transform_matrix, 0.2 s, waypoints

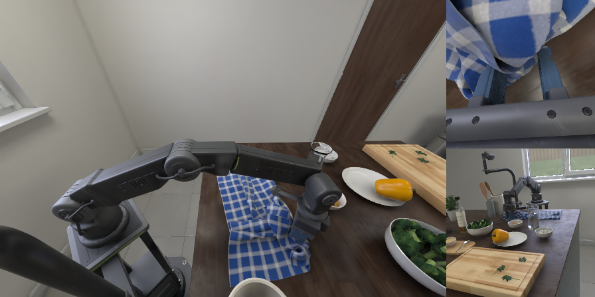R 403 -457 27, 0 0 -100, 98 18 0, 40. Camera 84 -440 492, 59 55 -59, 69 -73 0
matrix: -0.178 0.984 -0.001 0.403 0.984 0.178 -0.004 -0.457 -0.004 -0.001 -1.000 0.027; gripper: 0.040

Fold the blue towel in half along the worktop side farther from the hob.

matrix: -0.190 0.982 0.001 0.419 0.982 0.190 -0.004 -0.447 -0.004 0.000 -1.000 0.058
